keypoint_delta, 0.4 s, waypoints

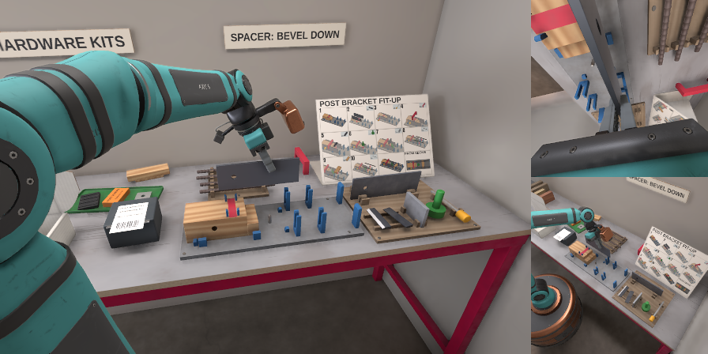R 6 361 706, 40 91 7, -17 0 99, 6. Camera 510, -1 49 87, 100 2 0

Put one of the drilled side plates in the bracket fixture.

R441512483497501505499501494
